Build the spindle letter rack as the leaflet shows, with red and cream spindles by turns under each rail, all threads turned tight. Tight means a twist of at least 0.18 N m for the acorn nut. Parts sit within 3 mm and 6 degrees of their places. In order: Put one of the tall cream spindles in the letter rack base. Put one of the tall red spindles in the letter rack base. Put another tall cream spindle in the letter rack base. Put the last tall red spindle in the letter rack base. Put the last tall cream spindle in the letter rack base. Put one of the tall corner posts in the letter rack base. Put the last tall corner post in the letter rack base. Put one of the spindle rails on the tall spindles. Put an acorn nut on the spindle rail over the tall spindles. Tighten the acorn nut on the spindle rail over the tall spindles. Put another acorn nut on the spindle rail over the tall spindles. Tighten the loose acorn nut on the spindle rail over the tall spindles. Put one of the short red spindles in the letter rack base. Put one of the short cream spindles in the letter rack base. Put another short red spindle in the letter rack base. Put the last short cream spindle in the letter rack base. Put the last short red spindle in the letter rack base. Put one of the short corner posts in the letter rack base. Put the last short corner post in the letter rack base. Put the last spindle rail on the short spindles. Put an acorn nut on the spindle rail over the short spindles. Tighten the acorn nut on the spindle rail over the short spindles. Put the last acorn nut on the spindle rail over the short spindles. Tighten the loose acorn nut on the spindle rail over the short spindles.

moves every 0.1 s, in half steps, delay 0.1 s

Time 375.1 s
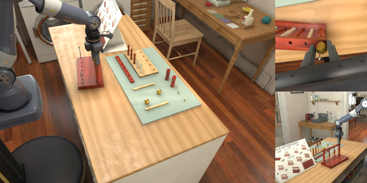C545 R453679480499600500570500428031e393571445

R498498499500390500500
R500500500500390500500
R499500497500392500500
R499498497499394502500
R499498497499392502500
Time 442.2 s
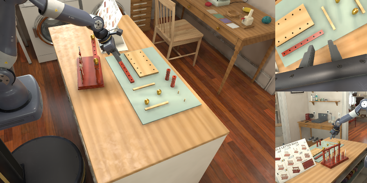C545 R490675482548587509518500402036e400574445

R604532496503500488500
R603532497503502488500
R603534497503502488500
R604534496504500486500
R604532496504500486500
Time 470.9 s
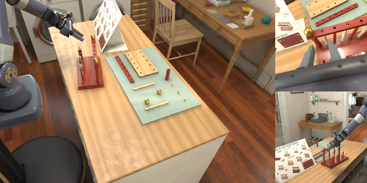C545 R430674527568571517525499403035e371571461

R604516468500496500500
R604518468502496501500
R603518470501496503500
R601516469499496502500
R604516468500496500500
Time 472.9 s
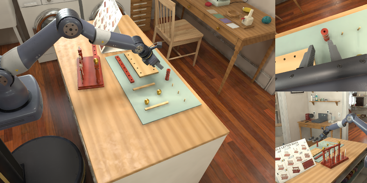C545 R546695492561575527540500408035e438616452

R525522505
R506506501500500500500
hold
hold
hold
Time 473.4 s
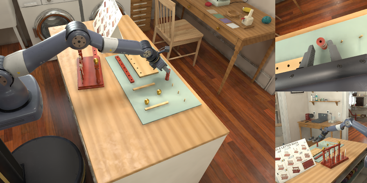C545 R551699493560575527541500409035e441623453

hold
hold
R496496500
hold
R498498499
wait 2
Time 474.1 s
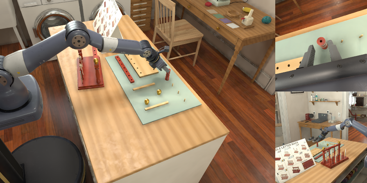C545 R551699493560575527541500409035e441622453

R513516505
R526534511
R528538512
R523526509
R513514505
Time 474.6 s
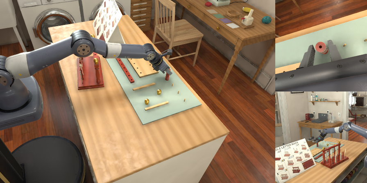C545 R556706495560575527541500409035e444633454

hold
hold
R497498498500500500465
hold
hold
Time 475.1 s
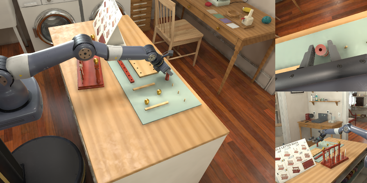C545 R557707496560575527541500409029e445639454

hold
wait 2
R498480499
R498462499
R497452498
R493450496500498500500
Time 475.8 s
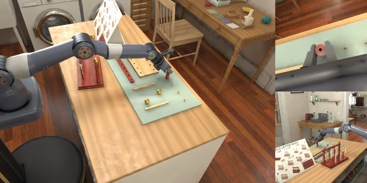C545 R557703496560575527541500409023e444636454

R476440486500490500500
R453432473500482500500
R431446455502478501500
R416472442502474501500
R409484433499474502500
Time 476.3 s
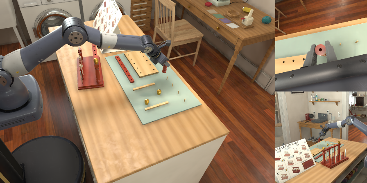C545 R548688491557575534551500414023e438613449

R407488432499474502500
R407490437501474503500
R407490437501474503500
R403488439500472500500
R398488445500472500500
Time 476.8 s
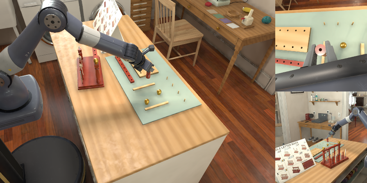C545 R523684473547575546570500428023e426592436

R393488457499474502500
R390488466501474503500
R388488479501474503500
R386488489499474502500
R386488501500474500500
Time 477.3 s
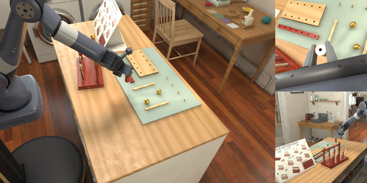C545 R494681463535575556585500447023e411578427

R384488509500474500500
R384490521501474503500
R386490529501472503500
R389490533499472502500
R390490534499474502500
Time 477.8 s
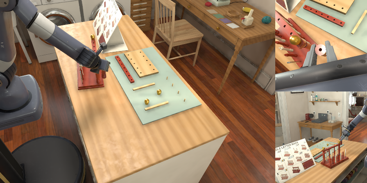C545 R462678467521575563595500469023e395569427

R388488534499474502500
R393490533500474500500
R412500528502478501500
R438510519502484501500
R469510510
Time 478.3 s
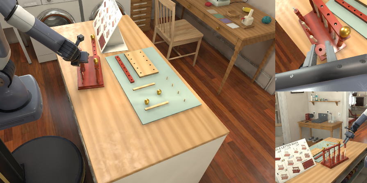C545 R434676477506576565600500491023e380564428

hold
R498500499499498502500
hold
hold
hold
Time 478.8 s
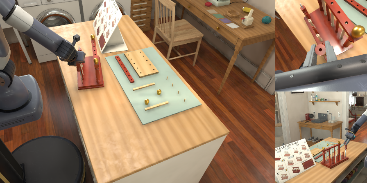C545 R430677478503576565600501495023e379564429

hold
R501500498
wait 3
R504500500499500497500
R506498501500500496500
hold
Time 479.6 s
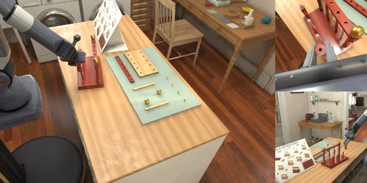C545 R431677478504576565600499495023e379564429

hold
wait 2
R501502498499500502500
R501506498
R500508500
R498508499
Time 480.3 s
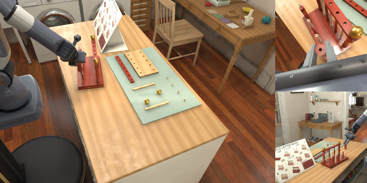C545 R431678478504576565600500495023e380565429

R498510499
R499510497
R501508498
R500504500
hold
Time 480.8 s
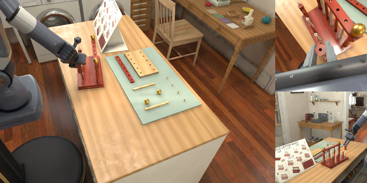C545 R431680478504576565600500495023e383565430

hold
R501520498
R501542498
R501562498
R500574500
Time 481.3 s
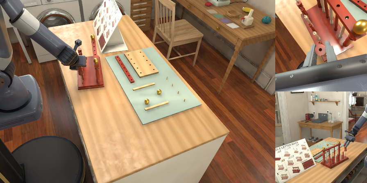C545 R431687478503576565600500495023e392568432

R500568500501502498500
R502554501
R502534501500500500500
R500518500
R500508500
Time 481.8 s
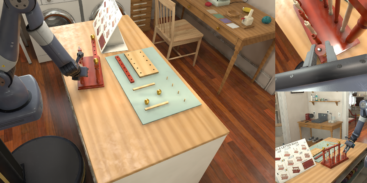C545 R431701478504576565600500495023e406575435

hold
hold
R500500500500500500510
R500500500500500500508
hold
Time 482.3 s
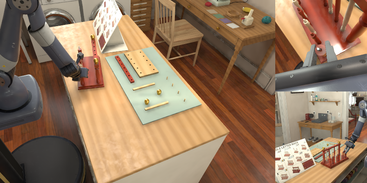C545 R431703478504576565600499495028e407576435

hold
R500492500
R499456497
R499420497
R499406497493496500500
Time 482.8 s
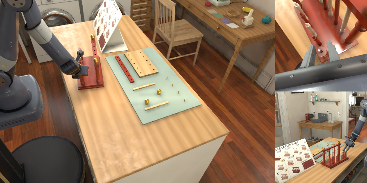C545 R431694478504576565600499494031e397571433

R505410503486490501507
R524416514481488501500
R542424527479488500500
R561450542479486500500
R574476552479486500500
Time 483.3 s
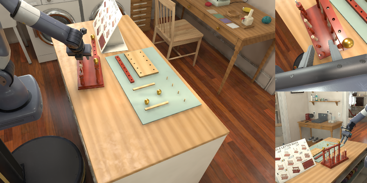C545 R438673483498585553600499505038e380565431

R582498557480488498500
R584512558481488496500
R584520558481488496500
R581522556481488496500
R581528556481488496500
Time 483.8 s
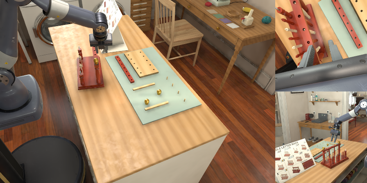C545 R461675498494593535598500517038e398573444

R580536553482488494500
R574548548482486492500
R567560544482486492500
R557576538482488492500
R544584528483488493500
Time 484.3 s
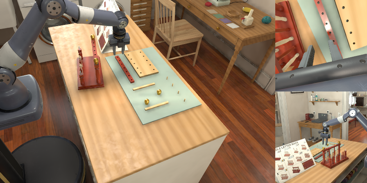C545 R482689512495599516595500530038e417593460

R533594519483486493500
R521592508483488493500
R511580502488490493500
R503556499492494493500
R501528498
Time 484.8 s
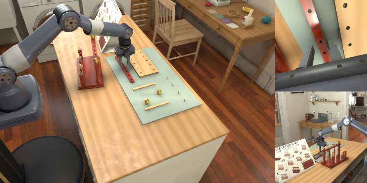C545 R489714516500600500591500540038e427615473

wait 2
R499498497
hold
R499498497500498500500
R499500497
R497502498
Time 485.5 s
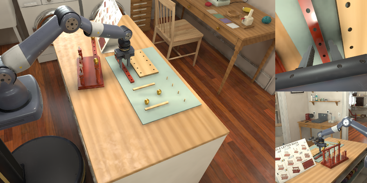C545 R489715515500600500591500541038e427615473

R496506500501500503500
R496508500
R499510497
R498510496
R499510497
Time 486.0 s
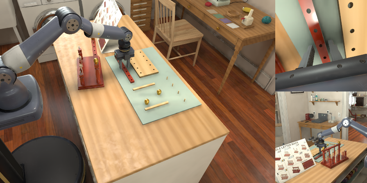C545 R488717516499600500591501541038e428617473

R498508499
R498506499
hold
hold
hold
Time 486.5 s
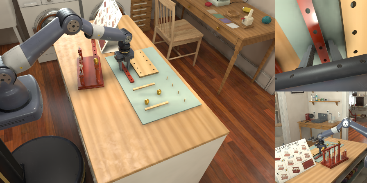C545 R488719516499600500591501541038e428618473

hold
hold
R499496497
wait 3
R499498497501500498462
hold
R498498499500500500500
